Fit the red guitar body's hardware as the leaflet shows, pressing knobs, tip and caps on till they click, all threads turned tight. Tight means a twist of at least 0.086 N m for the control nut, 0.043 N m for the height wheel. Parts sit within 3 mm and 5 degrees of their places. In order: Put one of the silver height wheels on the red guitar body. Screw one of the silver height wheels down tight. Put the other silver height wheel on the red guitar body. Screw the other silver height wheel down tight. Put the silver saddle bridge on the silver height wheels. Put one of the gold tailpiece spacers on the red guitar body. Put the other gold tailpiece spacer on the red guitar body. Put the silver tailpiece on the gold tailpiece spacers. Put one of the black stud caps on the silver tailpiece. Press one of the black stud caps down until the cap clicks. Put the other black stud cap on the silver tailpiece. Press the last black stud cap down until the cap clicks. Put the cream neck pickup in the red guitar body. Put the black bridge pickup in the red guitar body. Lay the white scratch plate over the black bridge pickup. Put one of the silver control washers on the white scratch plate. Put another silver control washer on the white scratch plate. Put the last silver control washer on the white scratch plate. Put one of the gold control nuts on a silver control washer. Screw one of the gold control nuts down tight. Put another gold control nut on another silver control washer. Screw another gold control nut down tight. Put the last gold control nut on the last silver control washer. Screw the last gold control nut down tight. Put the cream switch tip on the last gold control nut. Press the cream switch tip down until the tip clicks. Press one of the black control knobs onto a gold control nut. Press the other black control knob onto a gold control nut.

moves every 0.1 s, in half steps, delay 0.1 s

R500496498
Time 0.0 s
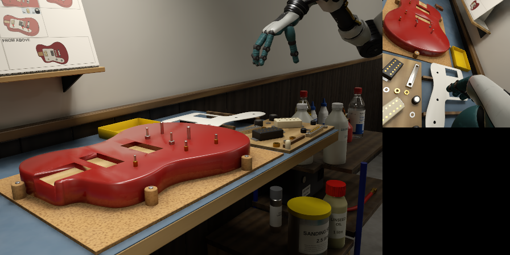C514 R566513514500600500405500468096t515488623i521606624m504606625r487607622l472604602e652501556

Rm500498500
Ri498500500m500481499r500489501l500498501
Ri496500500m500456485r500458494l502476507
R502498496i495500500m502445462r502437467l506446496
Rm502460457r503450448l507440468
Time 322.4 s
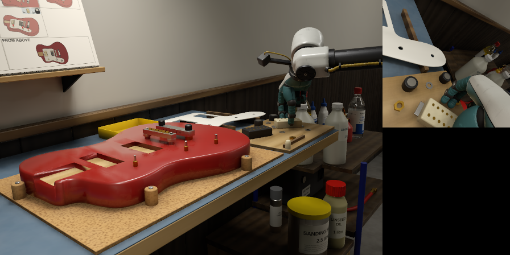C514 R569552495500600500500500600042t515518625i523575626m507575626r490540566l479539560e635501423

Rt500505500i500494500m500495500
Rt499500500i500494500m500495500
Rt500501499i500498499m500499499
Rt500510498i500495499m500496499r500500499l500500499
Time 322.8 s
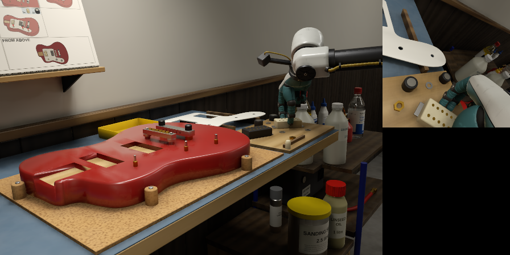C514 R569552495500600500500500600036t515520625i524570626m507571626r490540566l479539560e635501423

Rt502520496i499493498m499494498r500500497l500500497
Rt502524494i499489497m499491497l501500497
Rm499490497r500500497
Rt502523494i499487497m500489496r500500497l501501497
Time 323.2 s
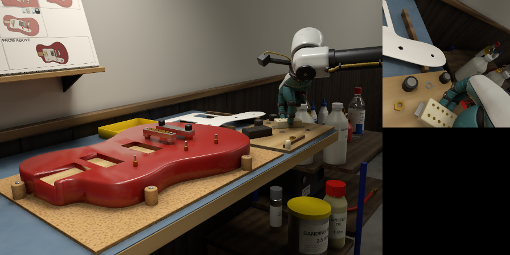C514 R569552495500600500500500600033t515523624i524570625m506571625r490540563l479539557e635501423

hold
Rr500500497l500500498
Rr500501497l500500498
hold
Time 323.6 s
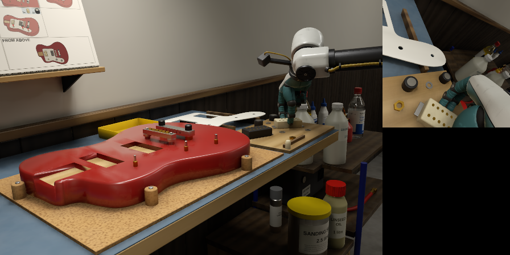C514 R569552495500600500500500600033t515522624i524570626m507570625r490540559l479540554e635501423

hold
R498490498i498488497m499490497r500501498l500501499
R498480498
R498464498502500498500
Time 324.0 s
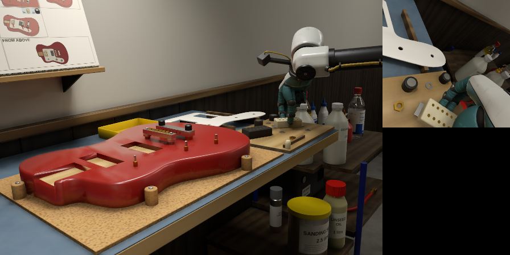C514 R569551495500600500500500600033t515523624i523570626m506570625r490541557l478541552e636500423

R500450498r499501499l500501499
R500432500
R500424498
R498428498
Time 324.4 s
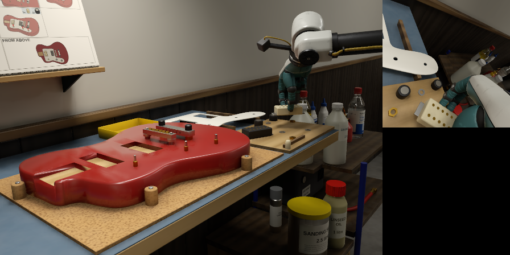C514 R569539495500600501500499600033t515523624i523570626m506570625r490542556l478542551e640489430

R498440498
R498456498
R498470498
hold
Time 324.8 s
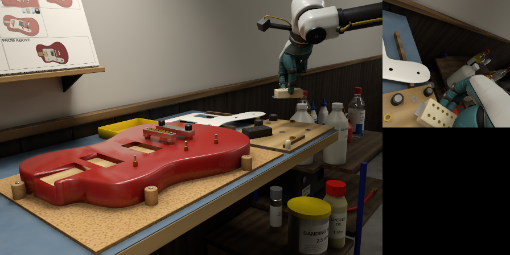C514 R569530495501600501500499600033t515523624i523570626m506570625r489542556l478542551e643475436

hold
hold
B500499501
B500494508
B499484519
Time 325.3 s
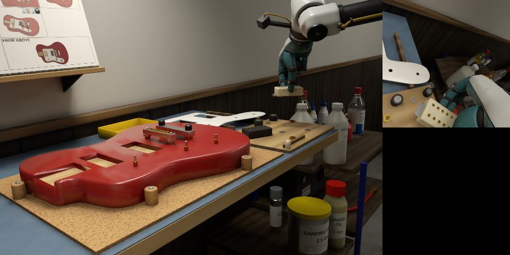C514 R568530495501600500500500600033t515523624i523570626m506570625r489542556l478542551e643474436

R500498502 B499475529
B499470534
B499473532
B499480524
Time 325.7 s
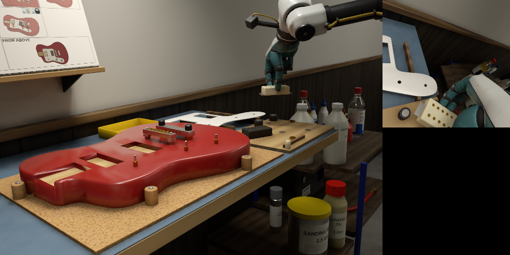C514 R558530503501600500491500600033t515523624i523570626m506570625r489542556l478542551e636474452

hold
hold
hold
hold
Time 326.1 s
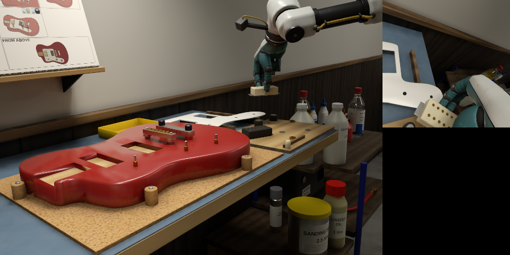C514 R553529504501600501488499599033t515523624i523570626m506570625r489542556l478542551e635473454

hold
hold
hold
hold
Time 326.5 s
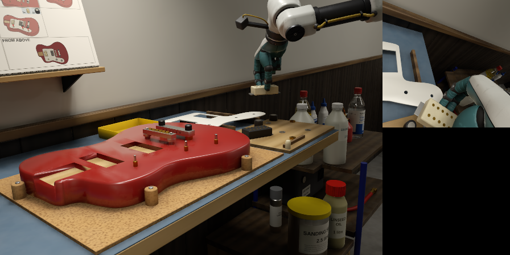C514 R554530504501600500488500599033t515523624i523570626m506570625r489542556l478542551e635474454

hold
R499488496502498500500
R495484495500494500500e497408526
R485482490500488500500
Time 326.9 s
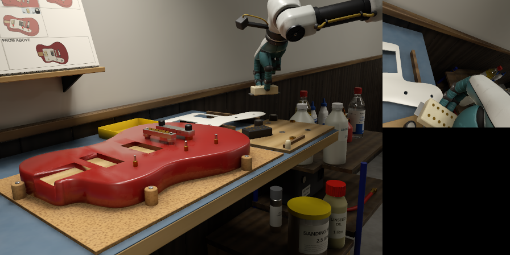C514 R554529504500600501488499599033t515523624i523570626m506570625r489542556l478542551e635472455

R478480485498486500500e496494501
R470482480500482502500e496586479
R463484475500480500500e488616466
R456488468500476500500
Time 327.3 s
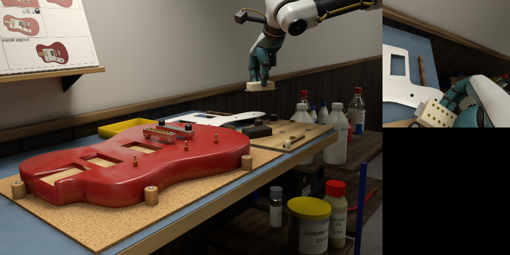C514 R549526501500600500476500597033t515523624i523570626m506570625r489542556l478542551e633475454

R442490461500470500500
R431488455500464500500
R425490451500462500500
R425492451500460500500
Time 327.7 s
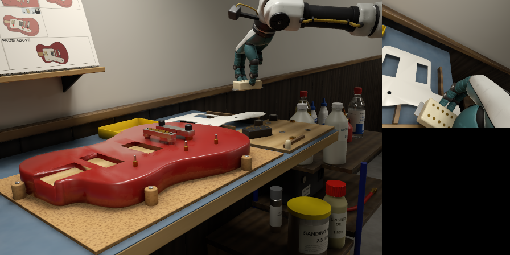C514 R537524494500600500455500589033t515523624i523570626m506570625r489542556l478542551e622495446

R428494449500460500500
R430496449502462500500
R432496447502462500500
R432496445500460500500
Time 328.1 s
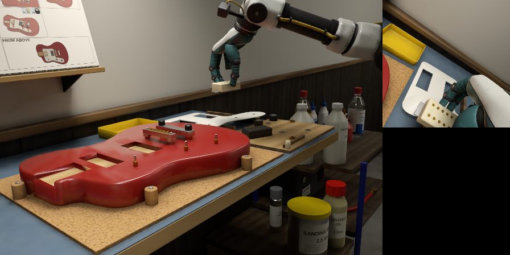C514 R521524484500600500432500574033t515523624i523570626m506570625r489542556l478542551e606506437

R434496444500460502500
R437496442500462502500
R439496442500462500500
R439496440500460500500
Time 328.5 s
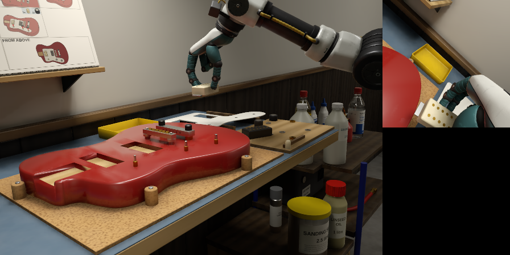C514 R508524473500600500415500552033t515523624i523570626m506570625r489542556l478542551e592510429

R441496438500460500500
R443496437500462500500
R445496435500462502500
R446496433500460502500
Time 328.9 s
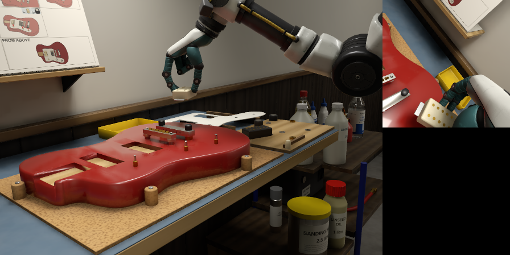C514 R495524461501600500404500526033t515523624i523570626m506570625r489542556l478542551e580511421

R450496431500462500500
R450494429500462500500
R452494428500460500500
R454496428500460502500
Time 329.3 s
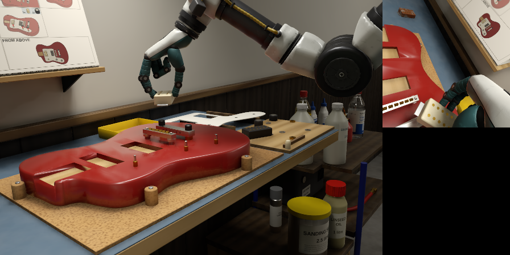C514 R484524447500600500400500498033t515523624i523570626m506570625r489542556l478542551e569509413

R457496426500462502500
R457496426500462500500
R457498424500462500500
R459500422500462500500
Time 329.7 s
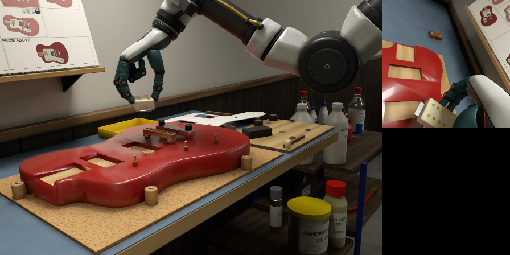C514 R474524432500600500404500471033t515523624i523570626m506570625r489542556l478542551e559505405

R461502421500462500500
R461504423500462500500
R465506427500464500500
R470508436500468502500
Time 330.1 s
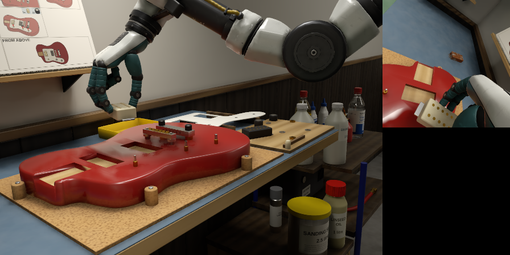C514 R466526417500600500416501446033t515523624i523570626m506570625r489542556l478542551e551500398

R477512445500472502500
R481514455500476500500
R486516466500482500500
R491518479500486500500
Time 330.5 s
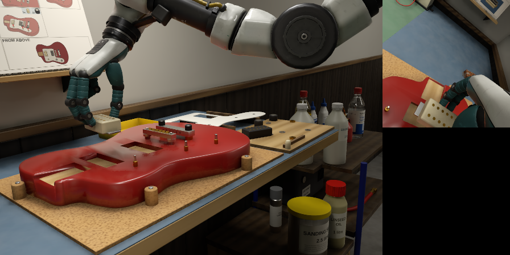C514 R461529407500600500427500432033t515523624i523570626m506570625r489542556l478542551e547496394

R497526488500490500500
R501526494
R502524496500498502500
R502516496
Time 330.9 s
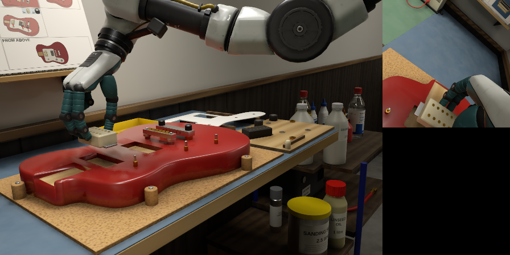C514 R459535405500600500432500427033t515523624i523570626m506570625r489542556l478542551e546495394

R502506498
hold
hold
hold
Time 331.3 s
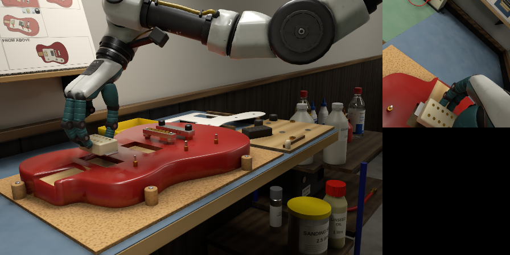C514 R460537405500600500432500426033t515523624i523570626m506570625r489542556l478542551e546495394

hold
hold
R502496496
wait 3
R502496498
R504498499
R504502500500498498500
R504504502
R502502502
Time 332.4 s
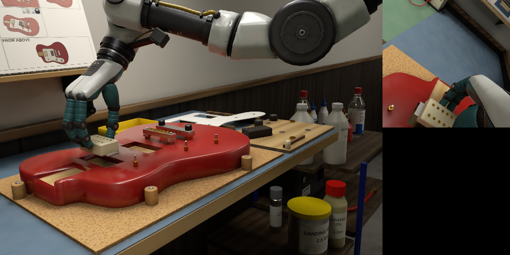C514 R460538405500600500433500426033t515523624i523570626m506570625r489542556l478542551e546495394

R502504500
R502506498
R502506496
R502506496
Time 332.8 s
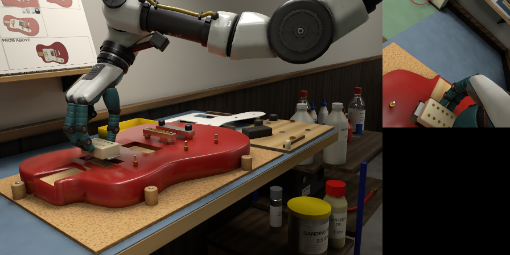C514 R460539406501600500433500426033t515523624i523570626m506570625r489542556l478542551e546495394

R502508498
R502508498
R502508498
R502506496
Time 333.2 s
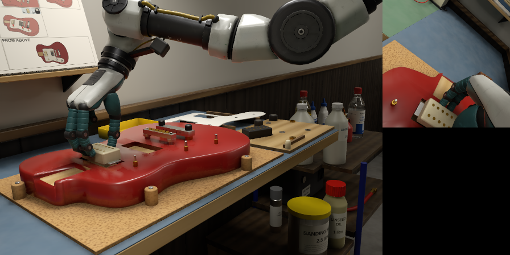C514 R460542406501600500433500426033t515523624i523570626m506570625r489542556l478542551e546495394

R502506496
R502506498
hold
hold
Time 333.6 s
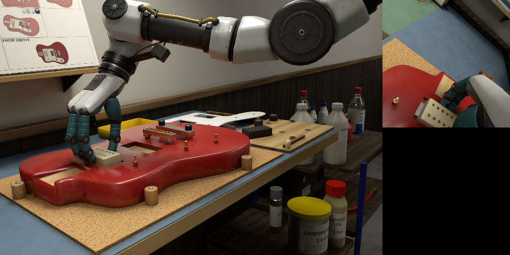C514 R460544406501600500433500426033t515523624i523570626m506570625r489542556l478542551e546495394

hold
Rt501515496i499492498m500494498
R500496496t500504500i500498500m500498500
Rt500498500i500502500m500502500
Rt500497500i500504500m500504500
Rt500494500i500507500m500507500r500500501l500500501
Rt500494500i500507500m500506500r500500503
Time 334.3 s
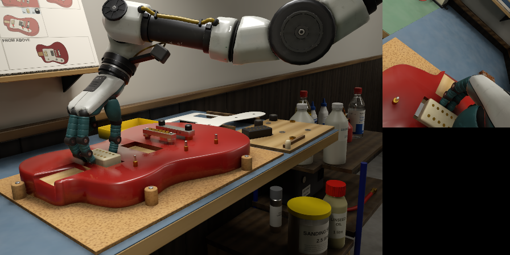C514 R460544405501600500433500426039t515519625i523573626m506573625r489542556l478542551e546495394

Rt500496500i500504500r500499503l501498505
Rt500499500r500498507l501499503
R502494498l501497504
R502486498r500500504l501498503
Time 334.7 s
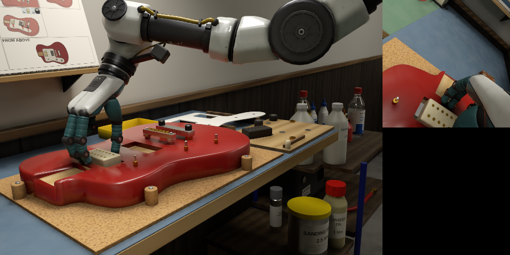C514 R460544405501600500433500426049t515515625i523578626m506578625r490540562l478540555e546495394

R502474498r500500502
R502460498r500500502l500500502
R502452498
R504456499500504502500l500501501
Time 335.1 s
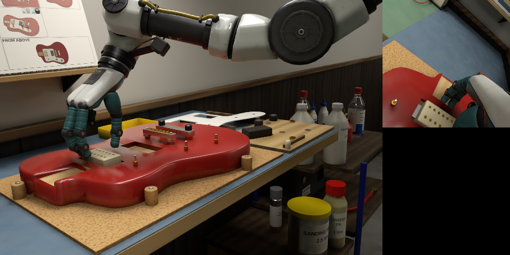C514 R460538406500600500433500426049t515515625i523578626m506578625r490540565l479538558e546495394

R510464503500508500500
R521474511500514500500
R530478522500520500500
R542482533500528500500
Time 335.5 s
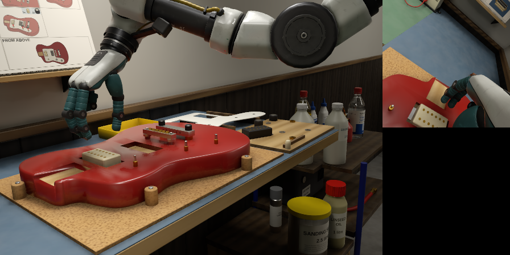C514 R463532407500600500428500431049t515515625i523578626m506578625r490540566l478539559e550499395

R553482541500534500500
R561486546500538500500
R564490550500538498500
R564492552500540498500
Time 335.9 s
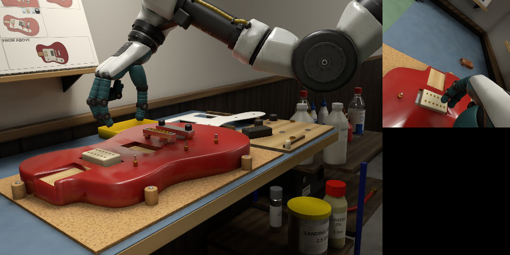C514 R474529416499600500413499451049t515515625i523578626m506578625r490540566l478539559e561509398

R564494552500540500500
R564494550500540500500
R566494550500540500500
R566496552500540498500
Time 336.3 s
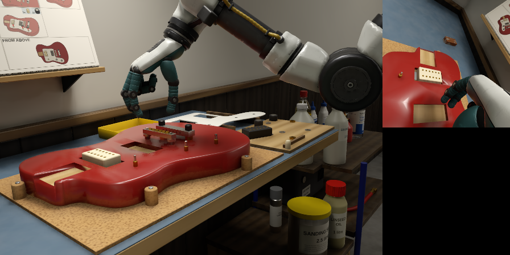C514 R487528428499600500403499478049t515515625i523578626m506578625r490540566l478539559e575517404

R564498552500540498500
R564498552502540500500
R564496550502540500500
R566496550500540500500
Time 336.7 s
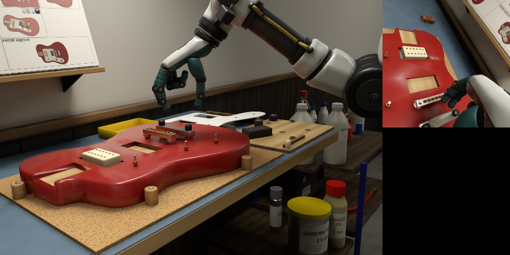C514 R501529439499600500400499507049t515515625i523578626m506578625r490540566l478539559e590520412

R564496550500540500500
R564498552500542498500
R564498552500542498500
R564500552500540500500
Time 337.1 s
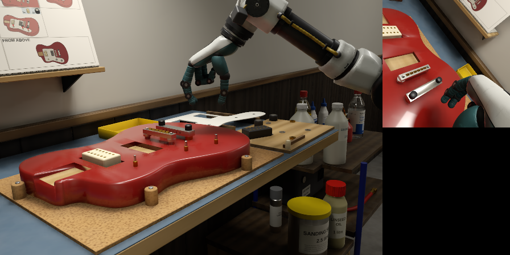C514 R514528450500600500407500536049t515515625i523578626m506578625r490540566l478539559e606518422

R562504550500538500500
R561506548500538500500
R555508543500536500500
R551510541502534500500
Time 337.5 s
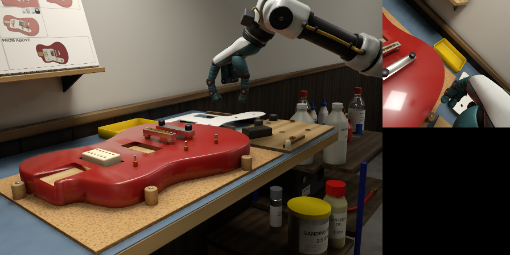C514 R527530460500600500420500560049t515515625i523578626m506578625r490540566l478539559e623509433

R546514538502532500500
R540518533500528500500
R537522529500526498500
R531524526500524498500
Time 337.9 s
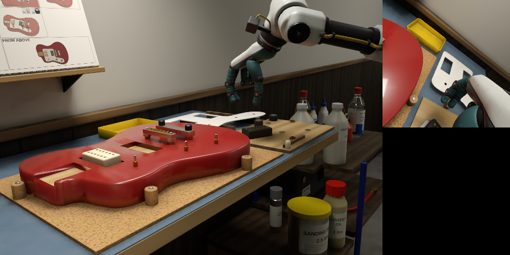C514 R537534468499600500434499575049t515515625i523578626m506578625r490540566l478539559e633501439

R526526521500524500500
R520530517500522500500
R515532512500520500500
R511536507500520498500
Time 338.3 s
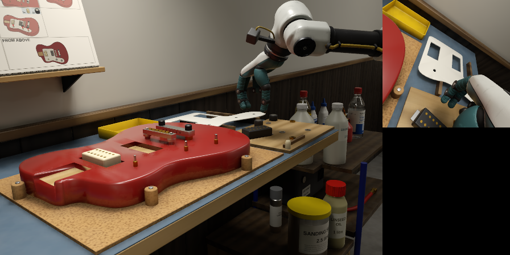C514 R542540473500600500448500585049t515515625i523578626m506578625r490540566l478539559e635503437

R505534505500518498500
R502526500502514500500
R500516498502510500500
hold
